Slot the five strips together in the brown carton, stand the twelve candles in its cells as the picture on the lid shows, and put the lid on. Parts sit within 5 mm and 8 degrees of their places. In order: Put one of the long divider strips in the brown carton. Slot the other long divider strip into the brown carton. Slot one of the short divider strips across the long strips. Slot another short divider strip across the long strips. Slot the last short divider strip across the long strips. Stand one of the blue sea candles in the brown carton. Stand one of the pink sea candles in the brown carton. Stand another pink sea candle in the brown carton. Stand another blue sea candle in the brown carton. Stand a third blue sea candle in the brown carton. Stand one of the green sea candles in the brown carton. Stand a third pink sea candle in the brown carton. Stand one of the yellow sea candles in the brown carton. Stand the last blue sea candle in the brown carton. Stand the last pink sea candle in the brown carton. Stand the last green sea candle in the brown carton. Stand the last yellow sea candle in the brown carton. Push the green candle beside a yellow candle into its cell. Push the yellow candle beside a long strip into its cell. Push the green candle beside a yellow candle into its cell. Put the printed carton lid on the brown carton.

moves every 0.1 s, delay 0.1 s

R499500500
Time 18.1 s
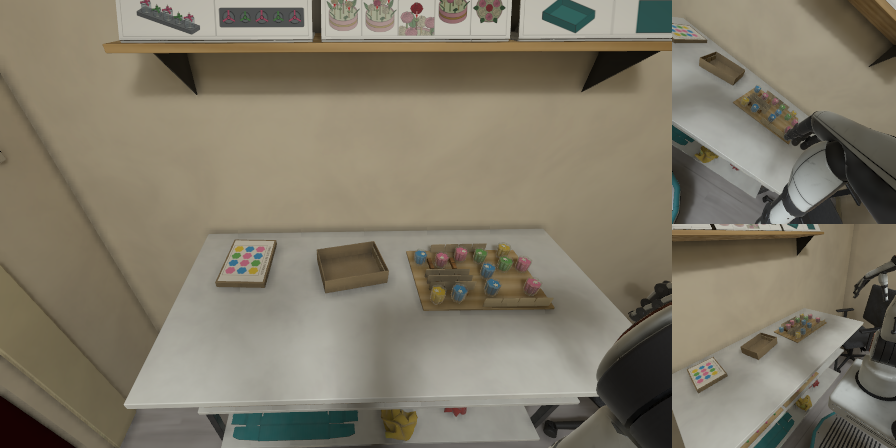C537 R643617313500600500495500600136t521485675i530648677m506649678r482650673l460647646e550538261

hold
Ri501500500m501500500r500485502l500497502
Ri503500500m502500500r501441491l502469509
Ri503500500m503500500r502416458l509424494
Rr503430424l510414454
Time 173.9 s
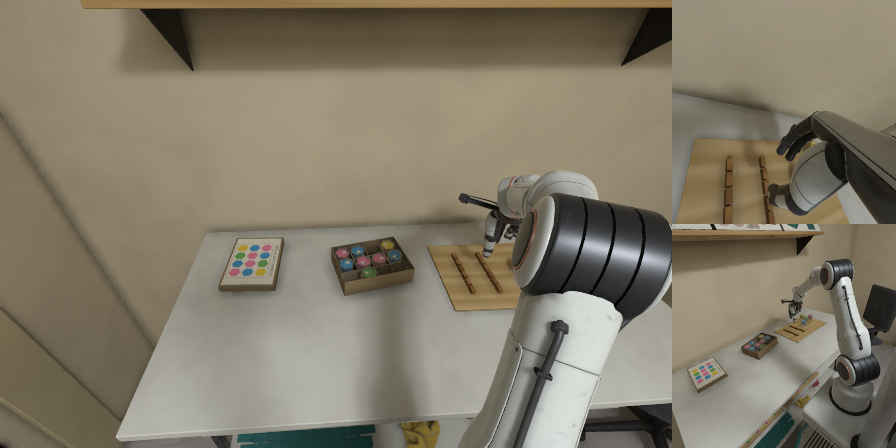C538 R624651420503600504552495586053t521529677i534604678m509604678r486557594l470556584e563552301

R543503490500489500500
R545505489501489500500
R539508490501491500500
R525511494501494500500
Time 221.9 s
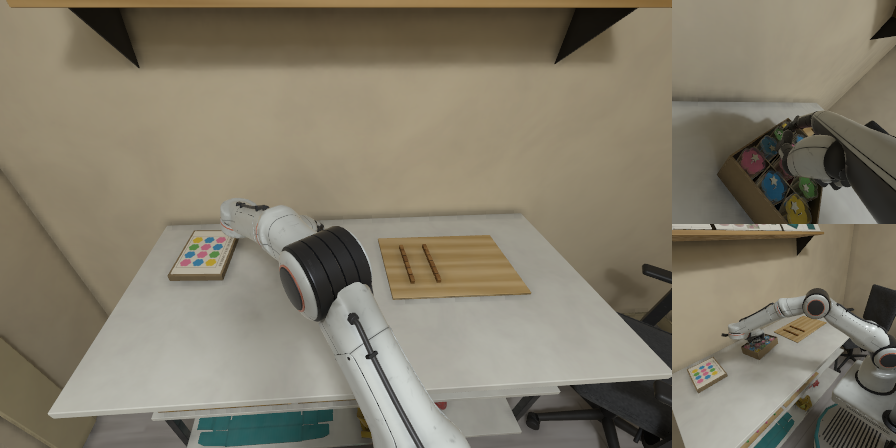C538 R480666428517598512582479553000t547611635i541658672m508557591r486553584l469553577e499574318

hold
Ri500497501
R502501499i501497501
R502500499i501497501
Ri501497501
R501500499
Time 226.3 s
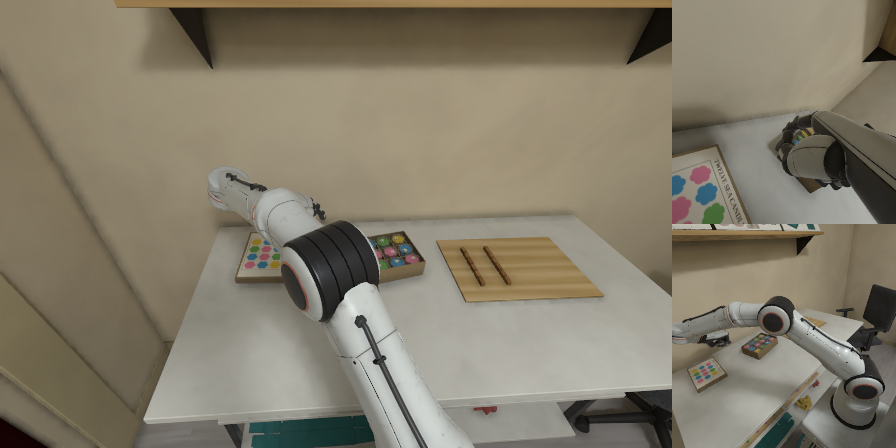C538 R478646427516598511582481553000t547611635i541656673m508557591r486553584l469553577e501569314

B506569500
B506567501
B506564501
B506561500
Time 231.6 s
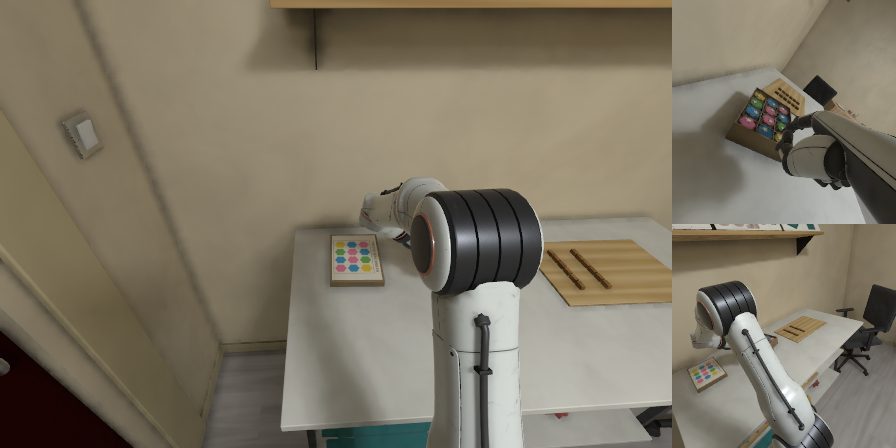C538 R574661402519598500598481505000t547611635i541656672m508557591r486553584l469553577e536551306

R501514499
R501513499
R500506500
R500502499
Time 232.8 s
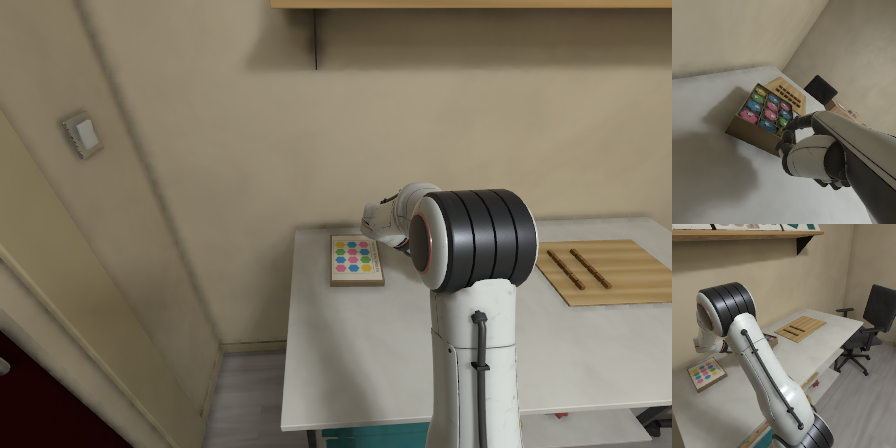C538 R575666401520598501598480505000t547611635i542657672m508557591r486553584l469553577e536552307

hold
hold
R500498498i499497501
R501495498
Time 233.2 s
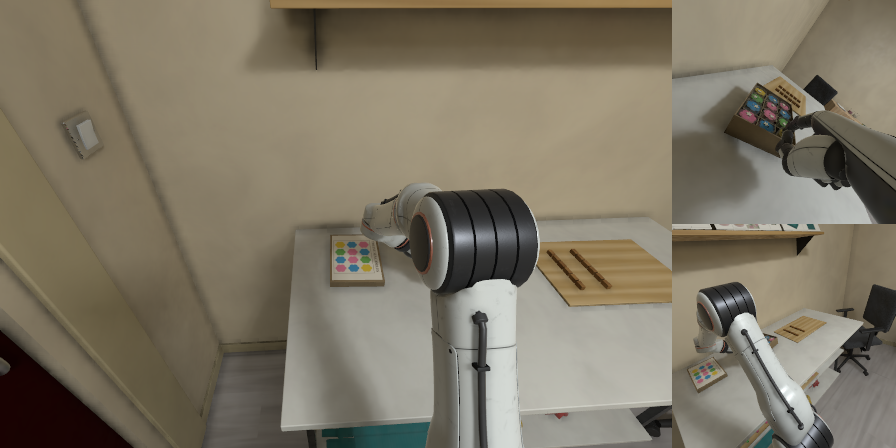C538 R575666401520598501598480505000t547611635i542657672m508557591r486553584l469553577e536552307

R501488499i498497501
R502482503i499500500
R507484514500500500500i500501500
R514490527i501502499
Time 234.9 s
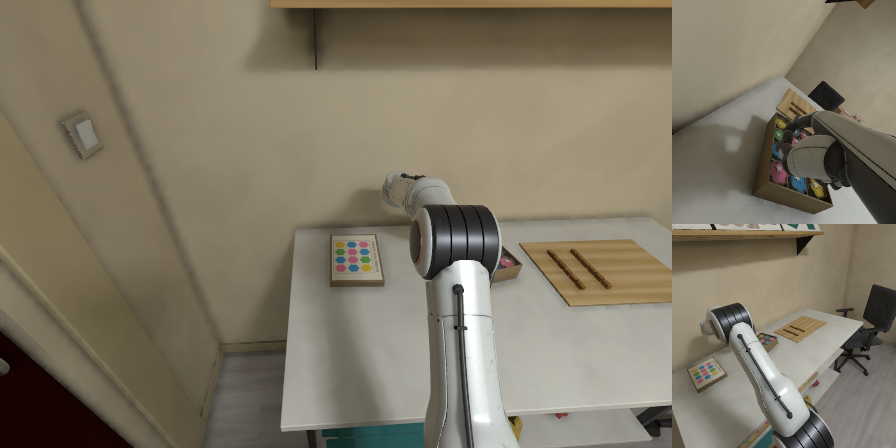C538 R590662430519598500598481505000t547611635i541656672m508557591r486553584l469553577e542569326

R500508499
R500511499
R500509499
R500505499
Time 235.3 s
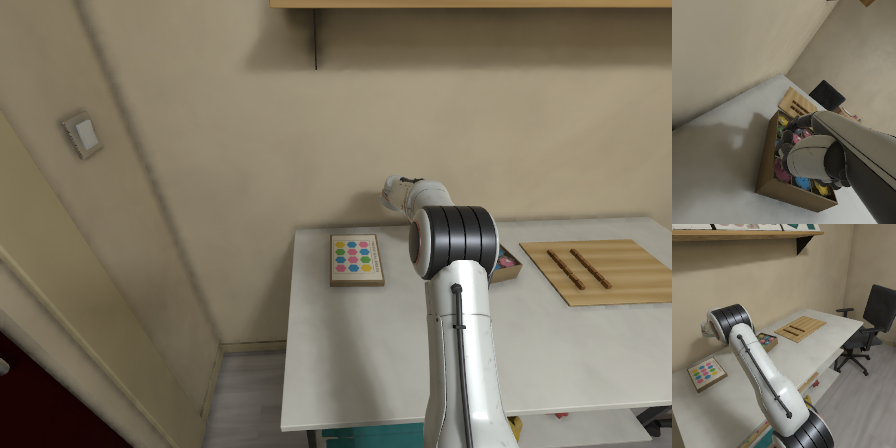C538 R590666430520598500598480505000t547611635i541657672m508557591r486553584l469553577e542570328

hold
Ri500499501
hold
Ri500498501
R501501499
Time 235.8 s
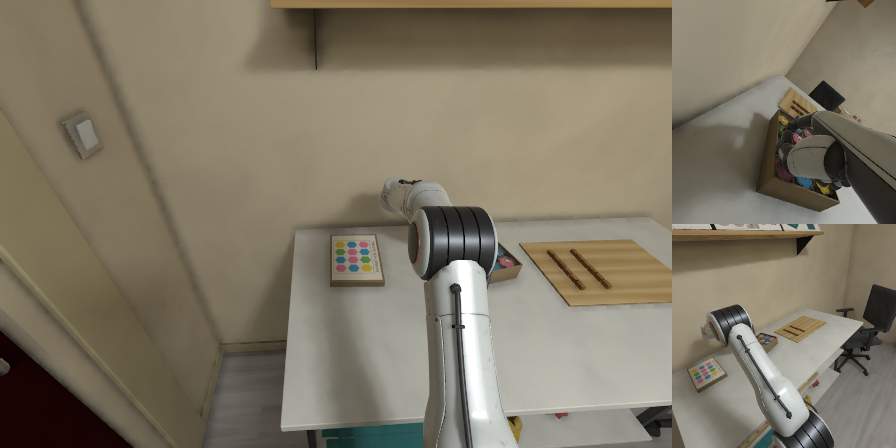C538 R590666430520598500598480505000t547611635i541657672m508557591r486553584l469553577e542570328

R503501499i500498501
R505501499i500498501
R506501499499500501500i500498501
R506501499
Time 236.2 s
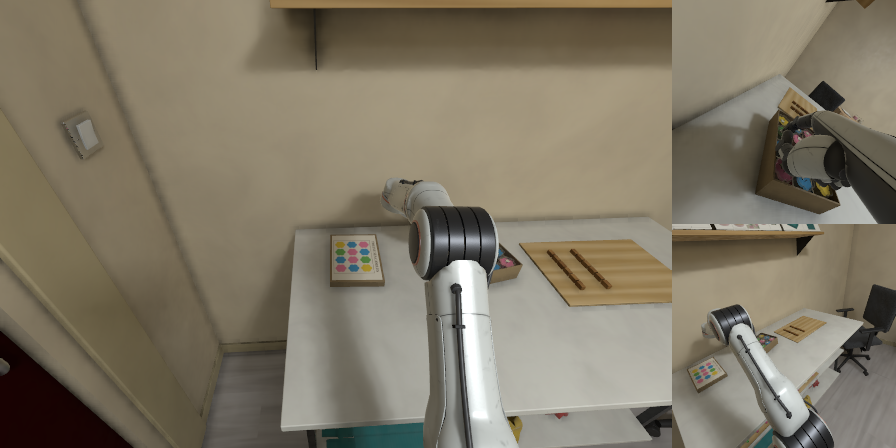C538 R592666430521598500598479505000t547611635i541656673m508557591r486553584l469553577e542571328

hold
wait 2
Ri500499500
R501500498
R501499498
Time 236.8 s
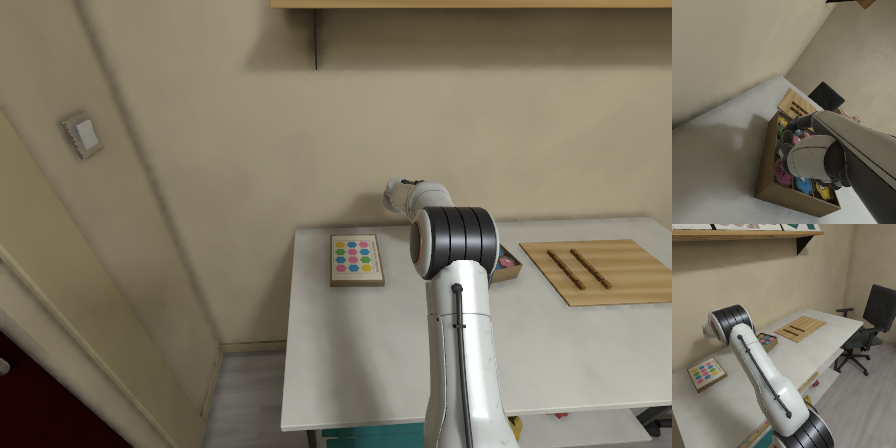C538 R593666430521598500598479505000t547611635i541656672m508557591r486553584l469553577e542571328

R501493498
R500484499
R491478499500500502500
R474478499500500503500i500501500
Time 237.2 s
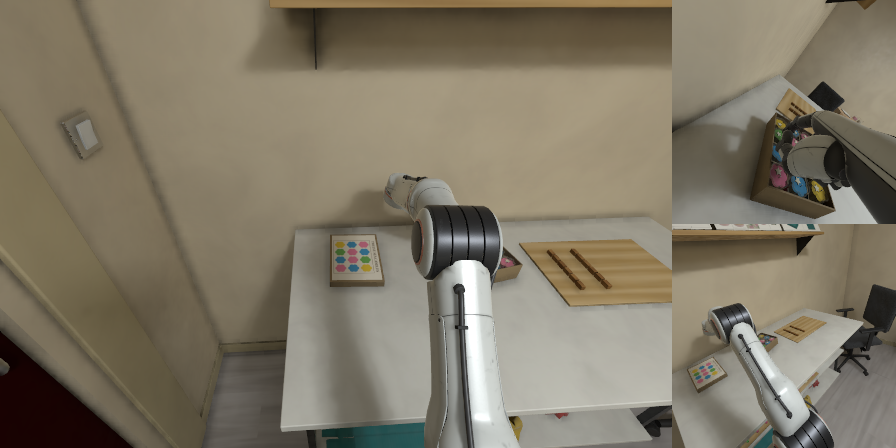C538 R591660430519598499598481505000t547611635i541655673m508557591r486553584l469553577e542568326

R459483499500501503500
R449488499500501503500
R446492499500501504500
R445495499500501505500
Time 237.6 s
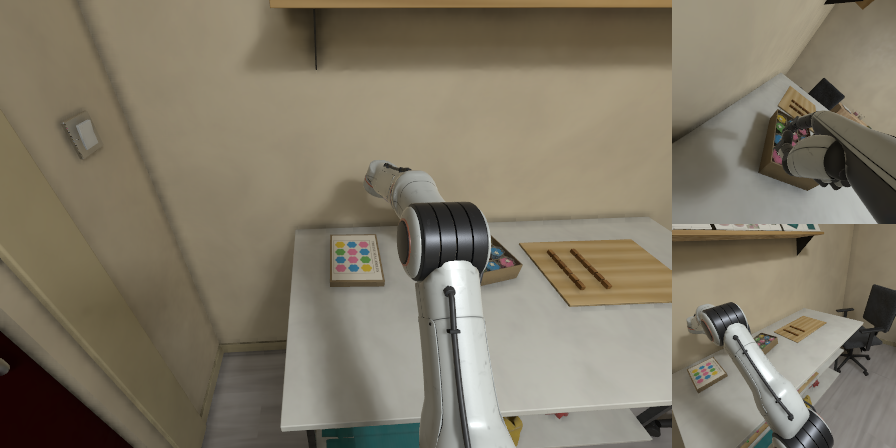C538 R570655430515599500599485504000t547611635i541656673m508557591r486553584l469553577e535567324

R446497499499501505500
R445498499499501505500
R445500499500501505500
R446502499500501505500
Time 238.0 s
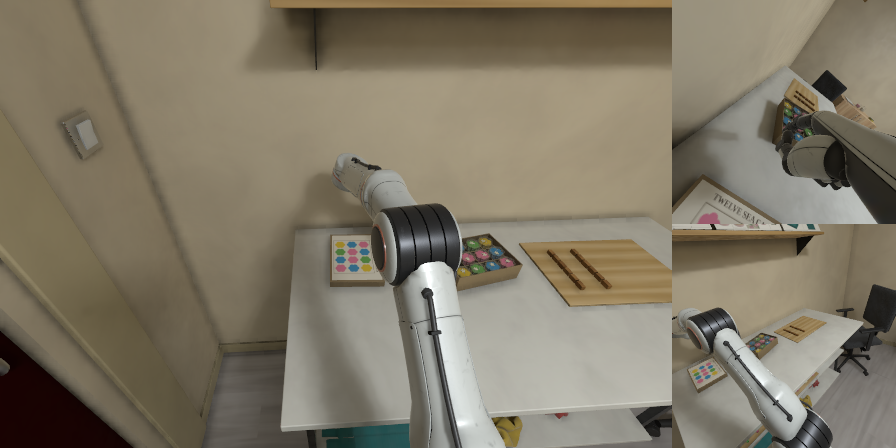C538 R546654430508600500600492502000t547611635i541656673m508557591r486553584l469553577e527569325

R446504499500500505500
R448506499500500505500
R453508499500501505500
R468511499
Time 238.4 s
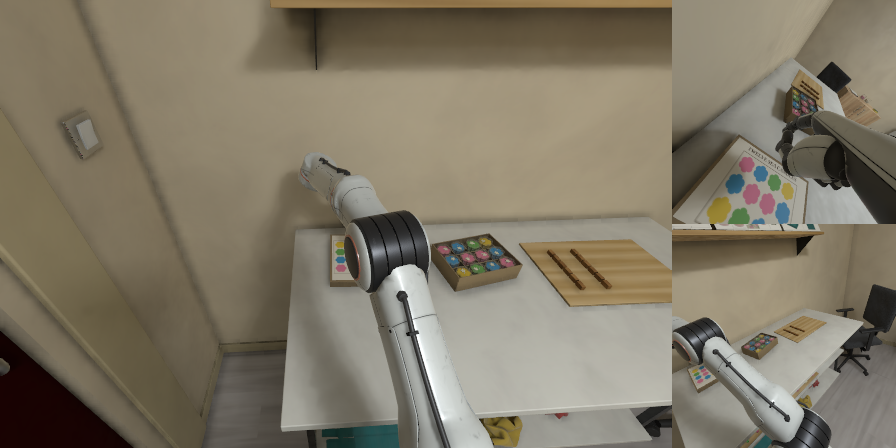C538 R522657430502600500600498501000t547611635i541656673m508557591r486553584l469553577e518574327

R482510499500500503500
R493504500
hold
hold
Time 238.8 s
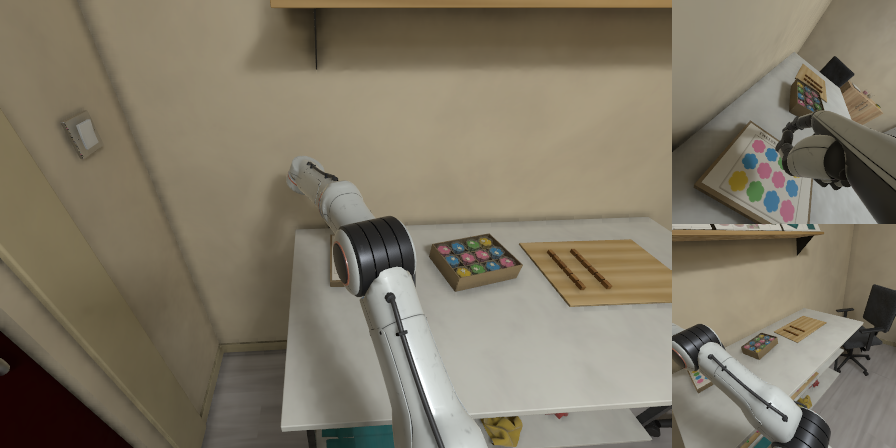C538 R517660430500600500600500501000t547611635i541656673m508557591r486553584l469553577e516576328

hold
Rt500491512i499504497m500501505r500500501
Rt500456537i496512492m499510532r499500519l500498506
Rt489392542i492521484m499546562r497524558l500503540
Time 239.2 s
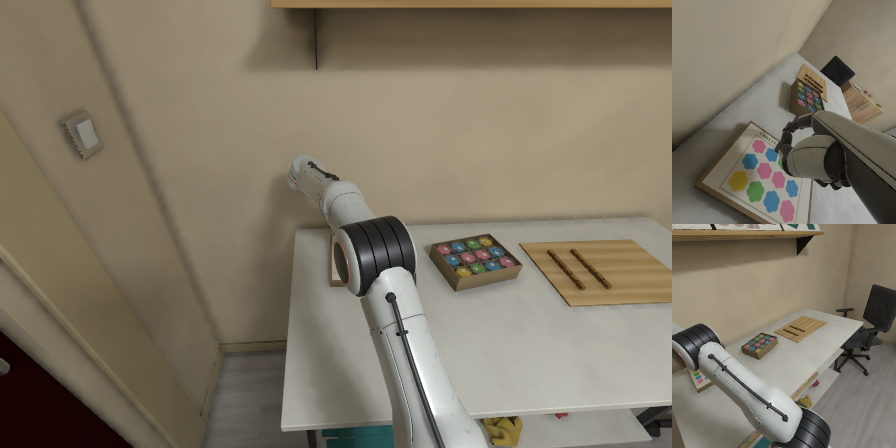C538 R517659430500600500600500501000t547598650i540660669m508558601r486552588l469553578e516576328

Rt483361509i492524478m498601557r495580572l493548571
Rt480388482i493515484m499615523r497625539l486611546
Rt485441474i496508490r500600504l486618500
Rt492478483m500530489r502550486l493571473
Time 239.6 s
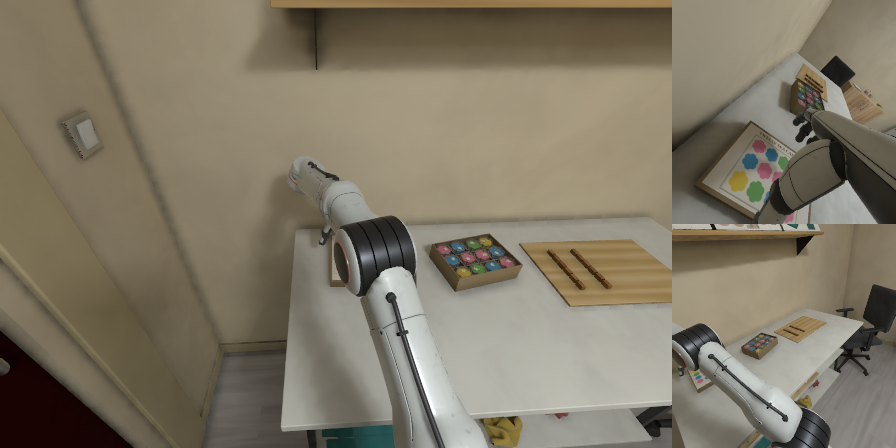C538 R517659430500600500600500501136t526455658i530683648m506676653r482668654l456653641e516576328

Rt498493493i500502499m500510495r501516492l500525476
Rt500495495r499510494l502509489
hold
Rt497499497
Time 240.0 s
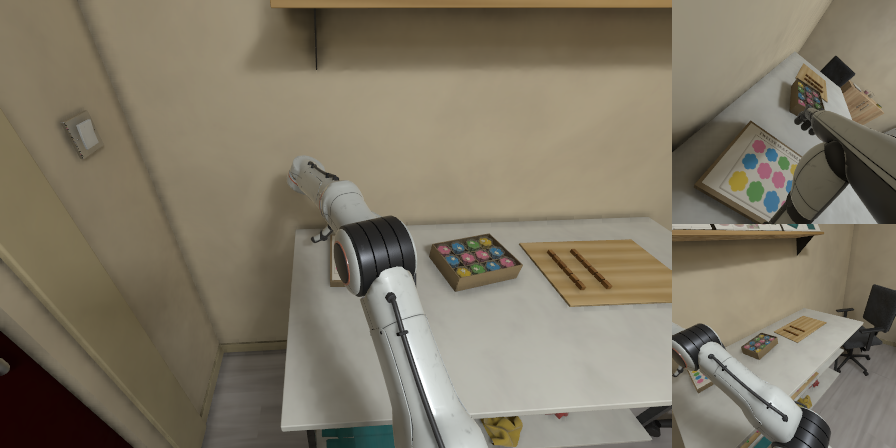C538 R517660430500600500600500501136t524447650i530685647m506685649r482685644l456678618e516576328

R502501499499500500500t498505502i500495505m500495505r500494506l502493508
R504505499498500499500t498510508i500489511m500489511r500488512l504489513
R505511499498500499500t499512511i500487512m500487512r500488512l503490512
R505515500t500512511i500488512m500487512r500488511l502492508
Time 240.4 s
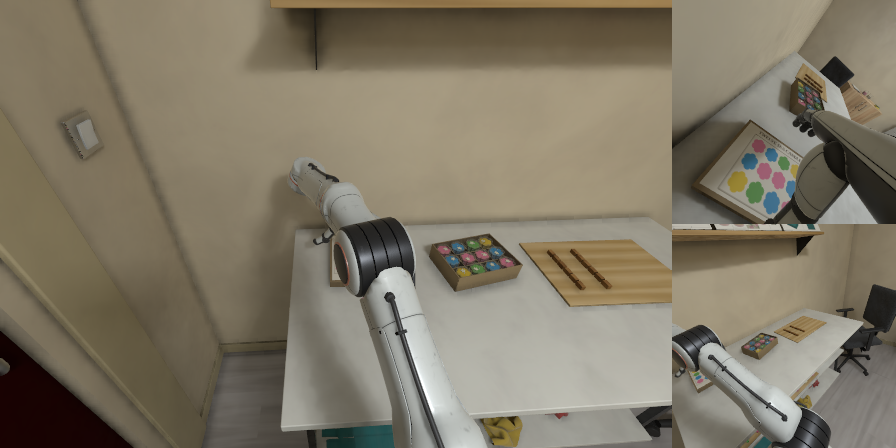C538 R518662430501600498600499501136t521456657i530675657m506676659r482676654l459669629e516578329

R505518500t500506506i500495505m500495505r500495505
R503519499i500495504m500495504r500495504
R502516499i500497502m500497502l500499501
R501510499t500501500i500497502
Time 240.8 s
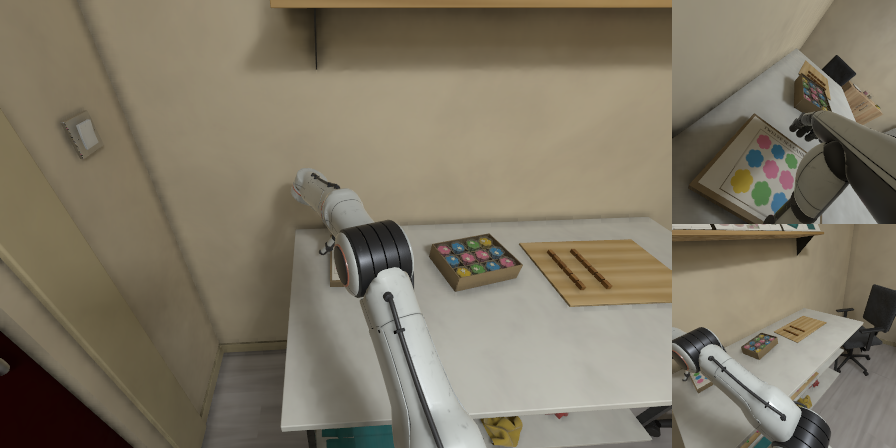C538 R520671430501600497600499501136t521462663i530668664m506668665r482668660l460664633e516580331

R501506499t500502500
Rt500503500
Rt500501500i500499501
Rt500501500i500500501
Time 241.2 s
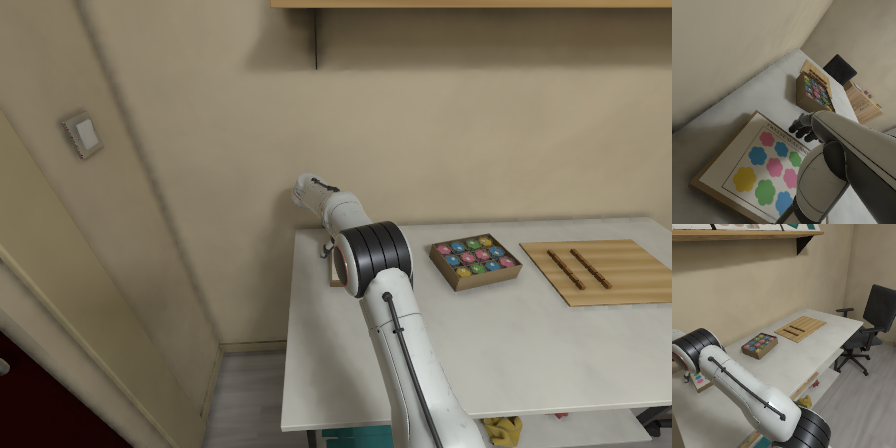C538 R520672430501600498600499501136t521465663i530666665m506667666r482668661l460664633e516581331

Rt501501500
Rt500504503i500496503m500496503r500496503l500497503
R501500499500500501500t500505504i500493505m500496504r500496504l500496503
Rm500495503r500496504l500495504
Ri500494504m500495504r500495504l500495504
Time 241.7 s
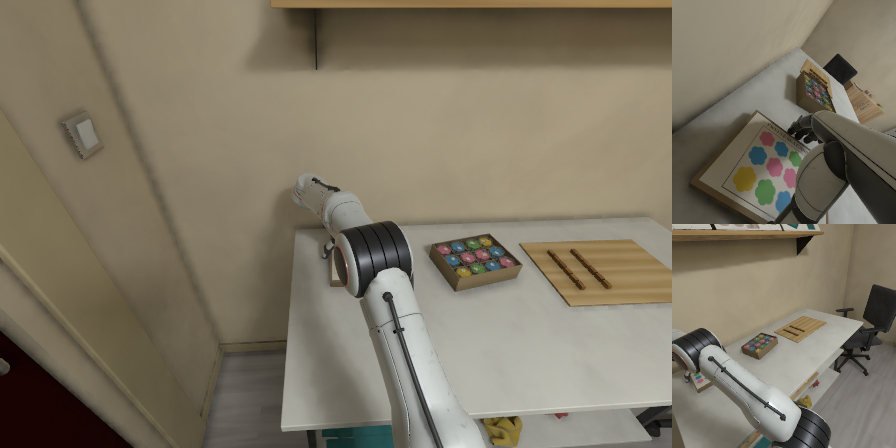C538 R520673430500600497600500501136t521471667i530661670m506663670r482664664l460660637e516581331

Rt500502501i500494504m500495504r500494504
Rt500502501i500493504m500496503r500493504l500496503
Rt500503502i500498501m500494504r500494503l500495503
Rt500498499m500494503r500494503l500495503
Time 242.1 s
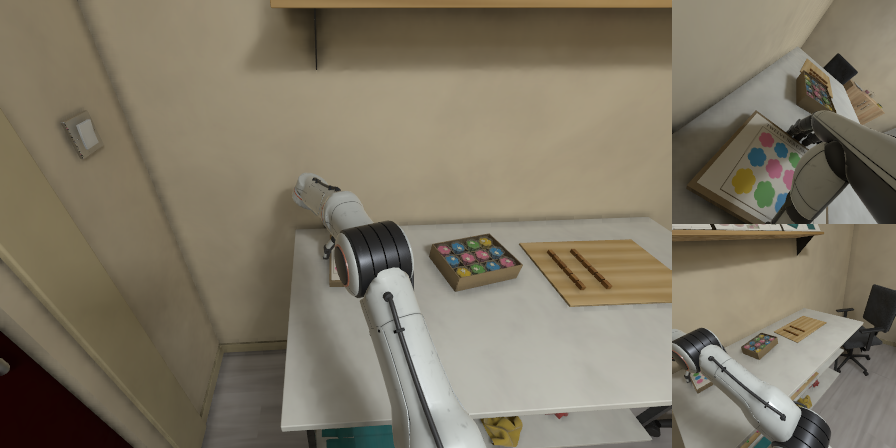C538 R520673430500600498600500501136t521472668i530657673m506658673r482657669l460655640e516581331

R501500499500500501500m500494503r500495503l500495504
Rt500504502i500496502m500499500r500495503l500494504
R501495500t500513505i500493503r500497501
R501484499t500518506i500491503m500499499r500499500
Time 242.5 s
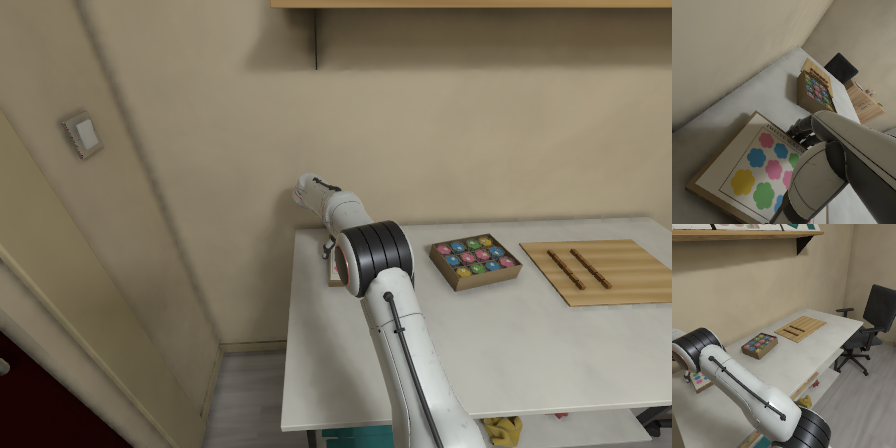C538 R520672430500600497600500501136t522473669i530656674m506654676r482653672l460647646e517580331

R502473499501499500500t499517504i500489503m500496500r500497501
R503464499500495500500t498513503i500487504m500493501r500496501
R508464498500490500500t497510502r501495501
R520471498500486500500r501494501
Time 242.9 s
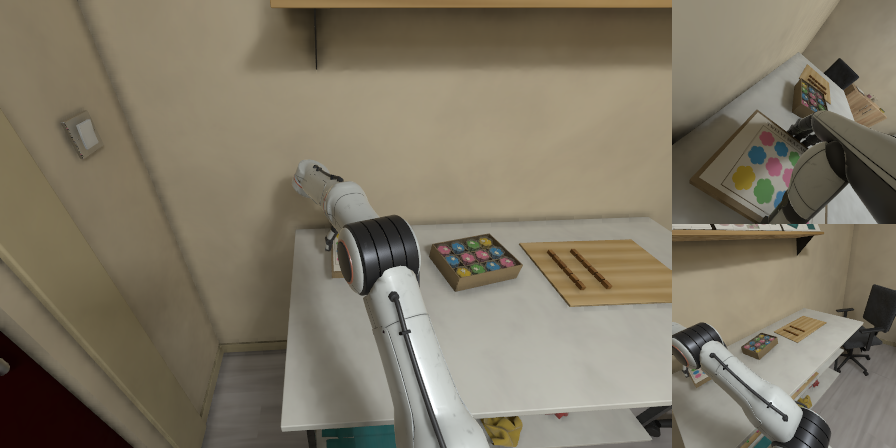C538 R521659430500600498600500509136t523478671i530657673m506656675r482655671l460646646e519573326

R530479496500483500500
R534487496500483500500t496510502r500496501
R534489496501483500500
R534492496501483500500
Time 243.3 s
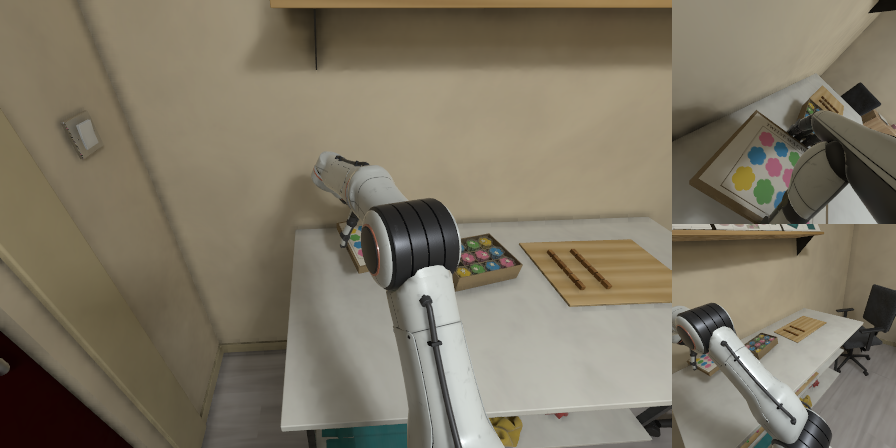C538 R535652429500600498594501535136t522477671i530656673m506655675r482655670l460646646e527560316

R533493496501483499500
R532494496501483499500
R532494496501482500500
R532495496501482500500
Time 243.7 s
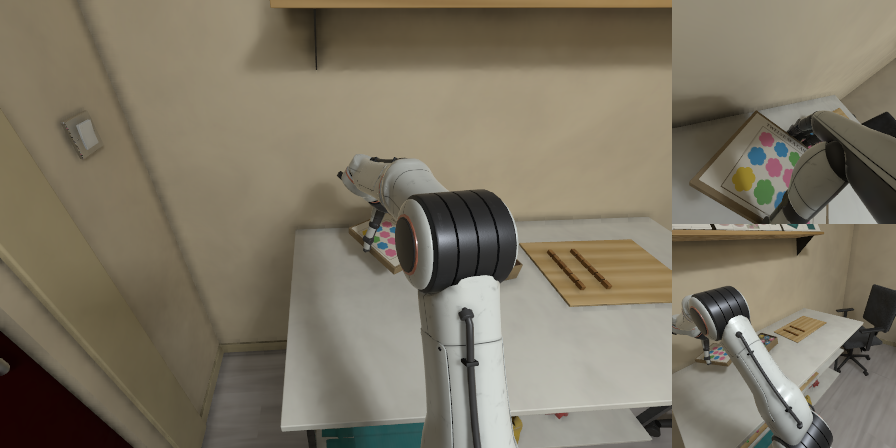C538 R549650428501600498580500560136t521477671i530656673m506655675r482655670l460646646e535552307

R533496496501483500500
R532497496501483500500t497509502i500486505r501496501
R532497496501483500500
R532497496501483500500
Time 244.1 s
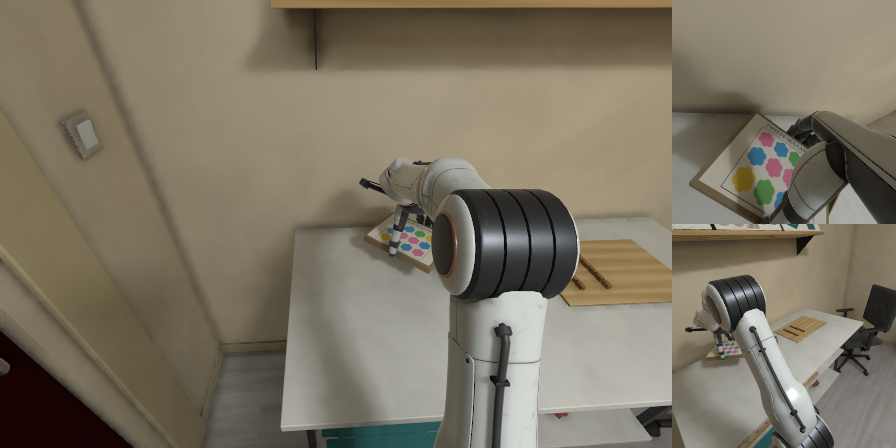C538 R563649426501600499561500580136t521477671i530656673m506655675r483654670l460646646e542548301

R531498496501483500500
R531498496501483500500
R531498496501484500500
R529498497501485500500
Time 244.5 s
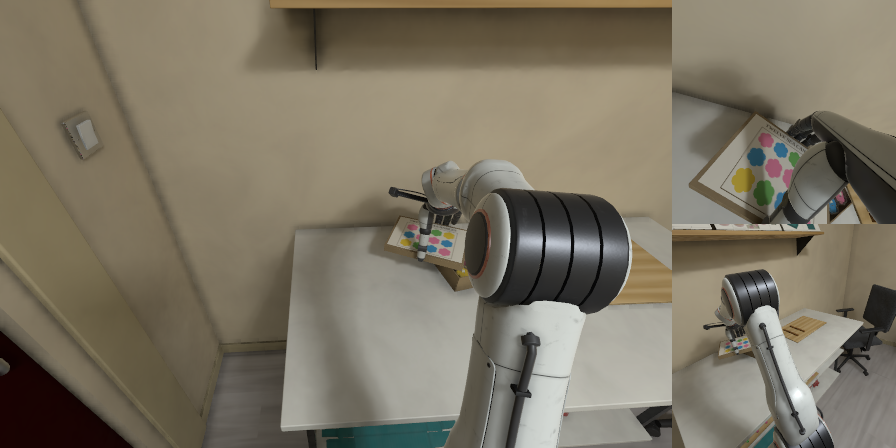C538 R576649425502600499537500593136t521476671i530656673m506655675r483654670l460646646e548547298

R528499497501485500500
R528500497500486500500
R528500496500486500500
R529500496501486501500
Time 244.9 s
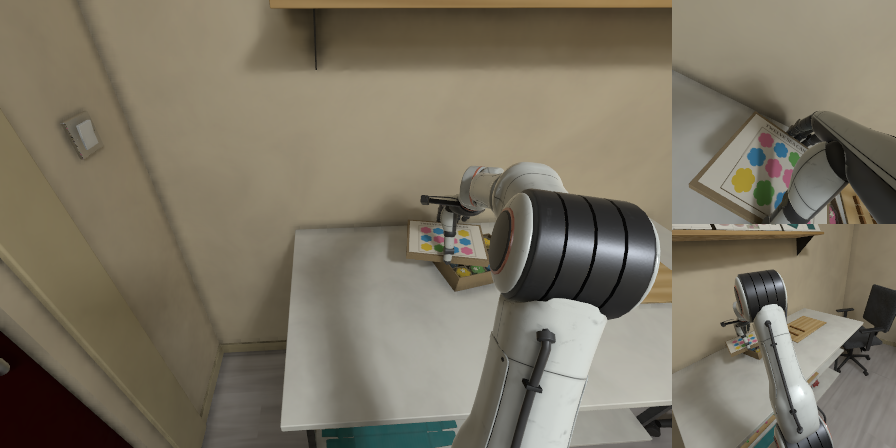C538 R589649424503600500514500599136t521476671i530656673m506655675r483654670l460646646e554548299

R531501496501485501500
R533502497501483501500t498509501r500497501
R535503496500483501500
R535505496500484501500
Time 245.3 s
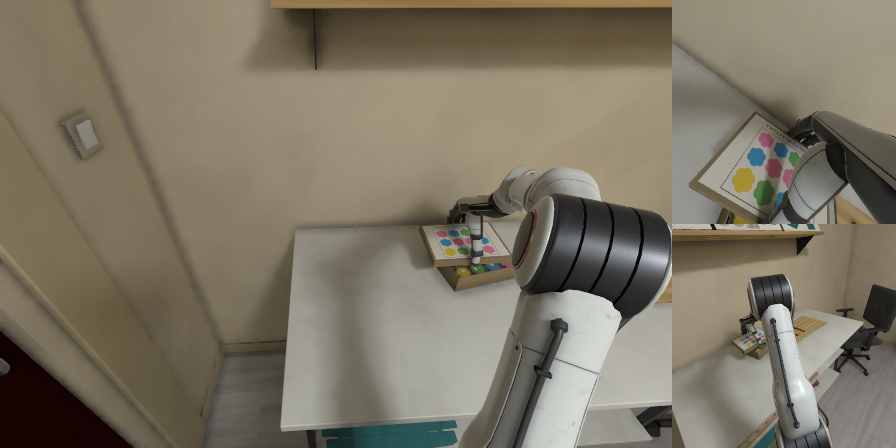C538 R603650423502600501489499599136t521476670i530656674m506655675r483654670l460646646e564553303

R528507496500487501500
R518507497500491500500
R508504498
hold
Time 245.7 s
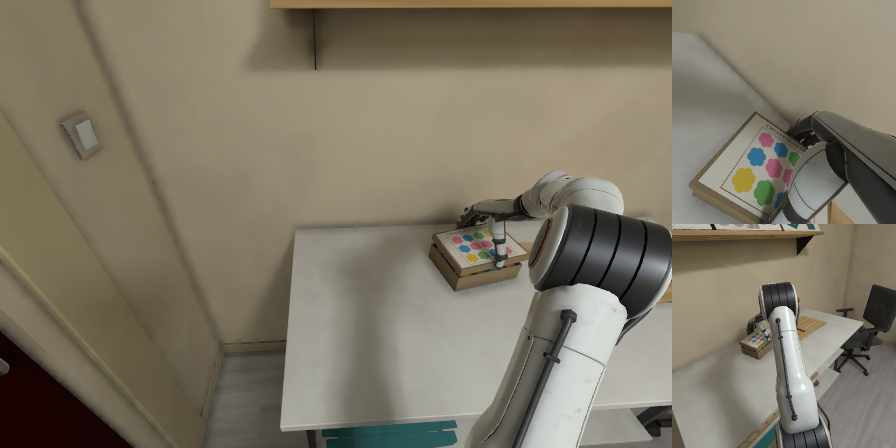C538 R612653422501600501474499597136t521476670i530656674m506655675r482654670l460646646e571558307

hold
hold
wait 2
R498498499
Rt499508502i499486504m501493501
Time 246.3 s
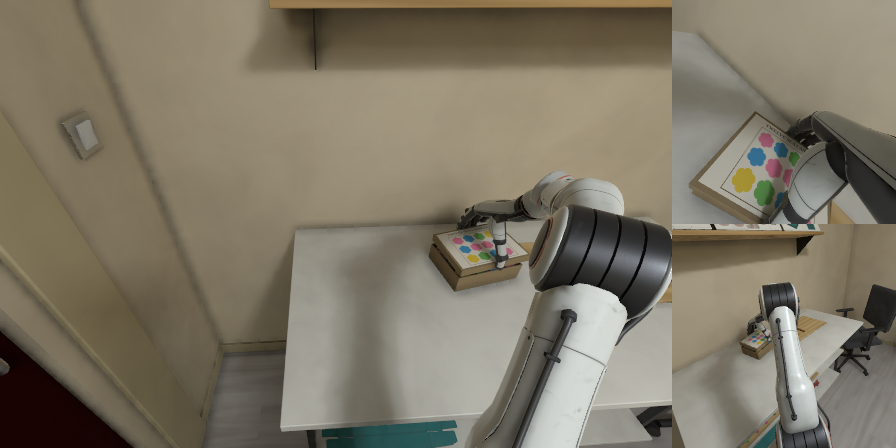C538 R611653422501600501475499597136t521476670i530656674m506655675r482654670l460646646e570558307

hold
R499500499
hold
hold
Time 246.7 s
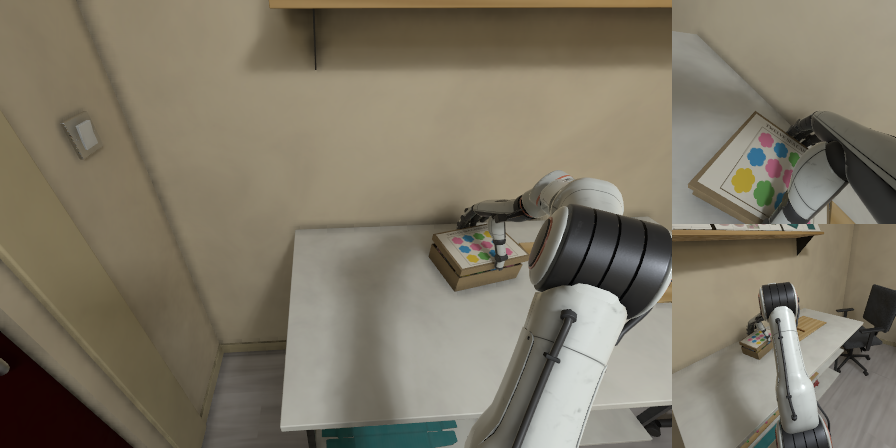C538 R611653422501600501475499597136t521476670i530655674m507654675r483654671l460646646e570558307

R498501498501499501500
R497503497501499502500
R498506497501499501500
R498506497502500500500
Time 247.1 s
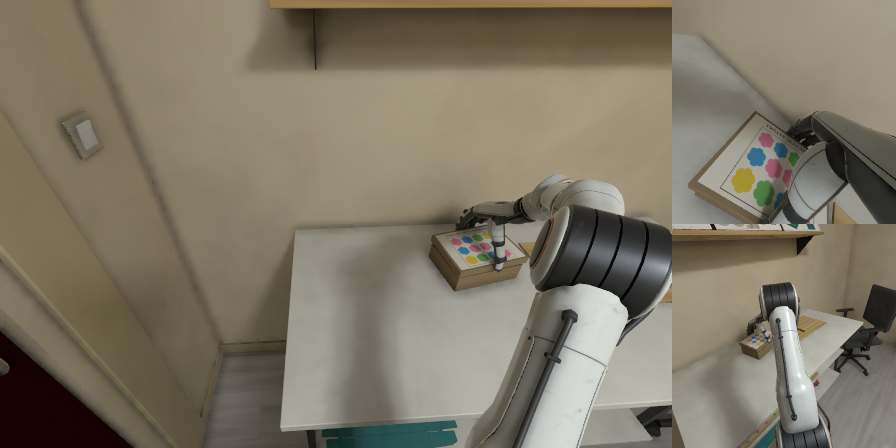C538 R610655421499600503474497596136t521476670i530655674m507654675r483654671l460646646e571558307

R499506498
R499504499
R499503499
hold
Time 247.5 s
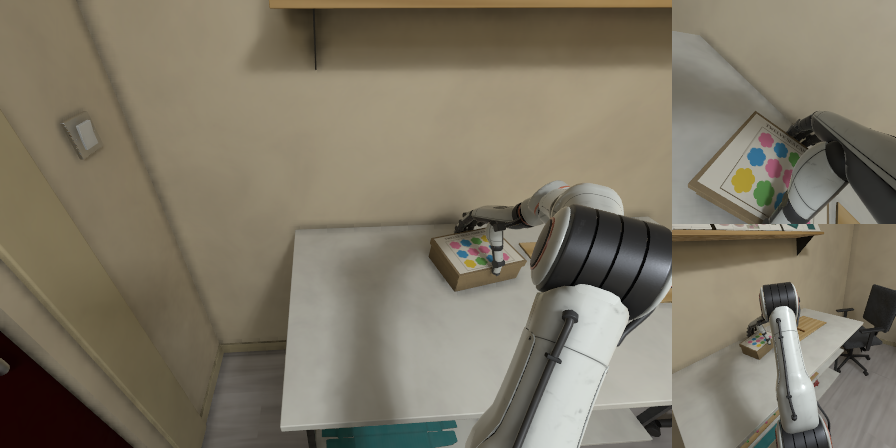C538 R610657421500600504474496597136t521476670i530655674m507654675r483654671l460646646e571558307

hold
hold
R501499501
R502500503
R502501503
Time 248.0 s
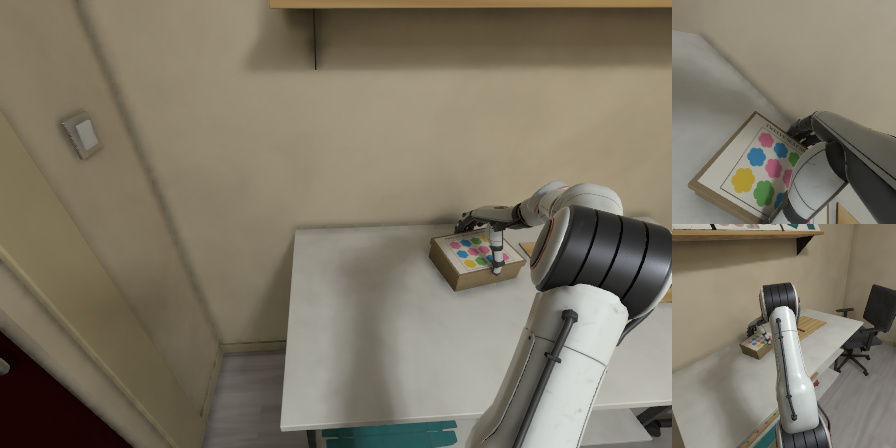C538 R611657422500600504474496597136t521476670i530655674m507654675r483654671l460646646e571559307

R502500503
R502500503500499500500
R501503502498499501500
R500504501497500502500
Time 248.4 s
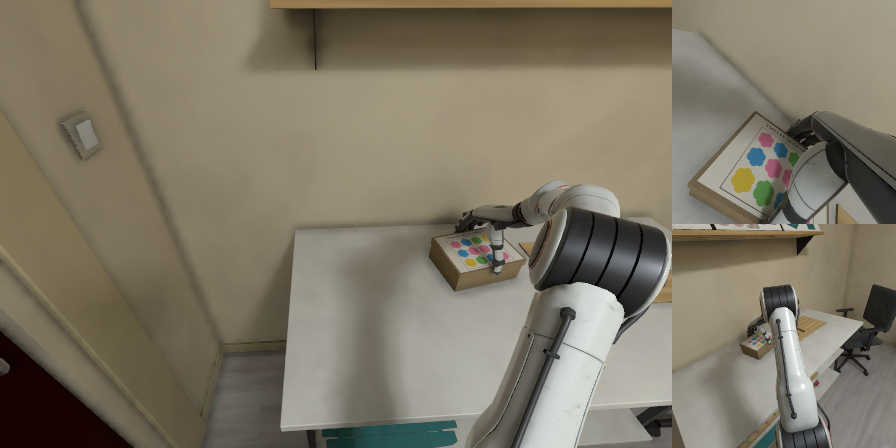C538 R612658423499600503473497596136t522475670i530654674m507654675r483654671l460646646e572560309

R500504501497500502500
R500504501497500502500
R500505501497500502500
R500505500
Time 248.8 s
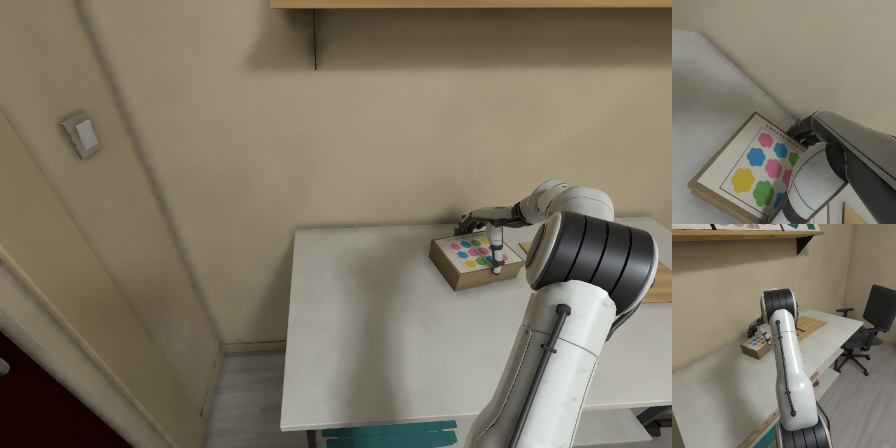C538 R612661424496600497473502596136t522475670i530654674m507653675r483653671l460646646e574565313

R499504498
R498503497
R498504497
hold
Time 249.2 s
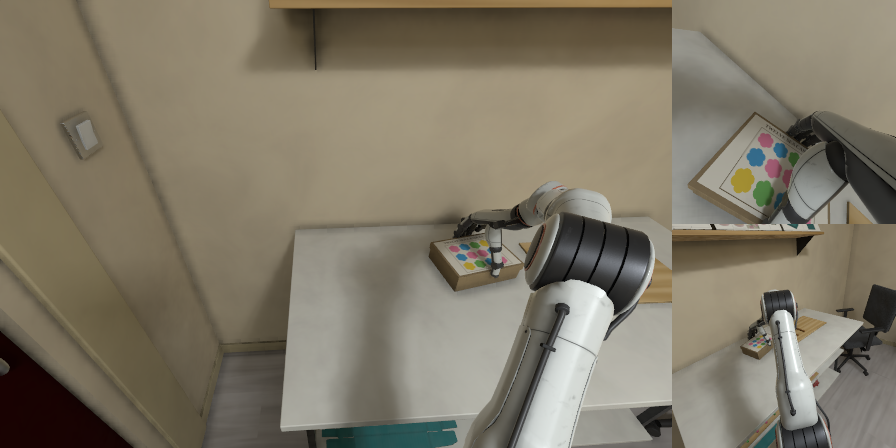C538 R611663423496600497474502596136t522475670i530654674m507654675r483653671l460646646e574565313

R499500498
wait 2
R499501498t499505501i499493502m500496501r500499500
R499502498t500501500i500499500m500499500r500499500
Rt500499499i500501499m500501499r500501500l500501499
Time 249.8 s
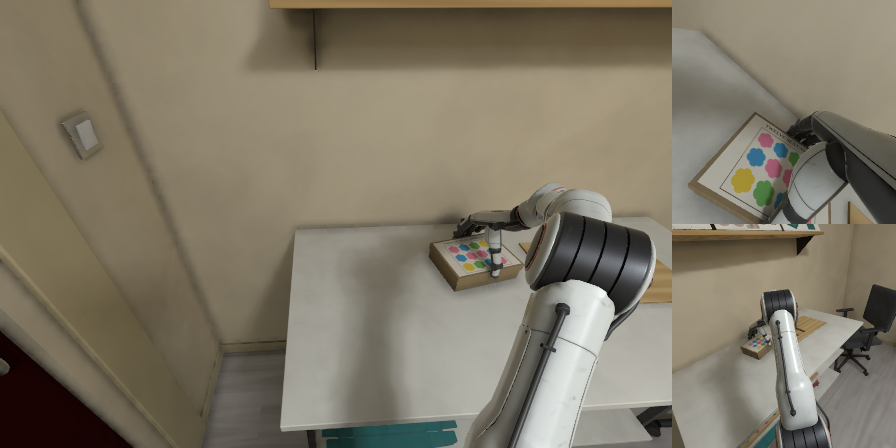C538 R611663423496600497474502596136t521475670i530655673m506654675r482654670l460646646e574564312

Rt500499499i500501499m500501499r500502499l500502499
Rt500498499i500501499m500502499r500502499l500503498
R500498499t499498499i500502499m500502499r500502498l500503498
R500489499t500494495i500509494m500510493r500508494l500512491
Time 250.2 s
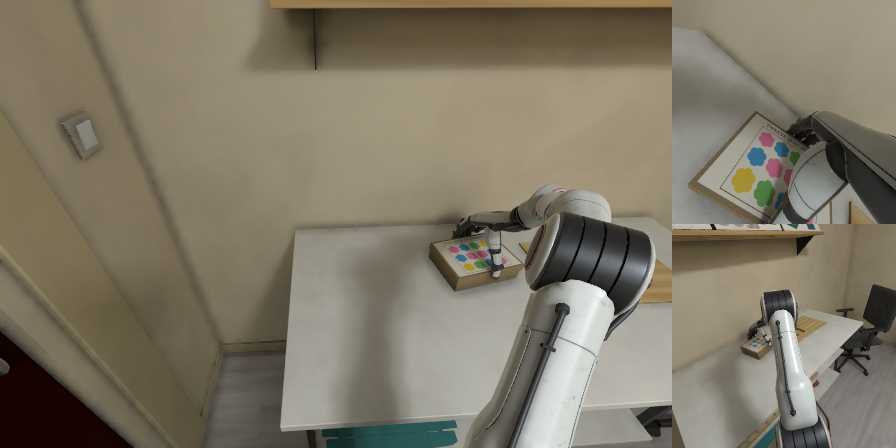C538 R611664423496600497473502596136t521472668i530658671m506657674r482656669l460649644e574564312

R500478499t505492494i500510492m500510492r500508494l500514490
R500465498t502496496i500507494m500508494r500509493
R500458495t499500499i500502498l500505496
R502455487m499501500r500503498
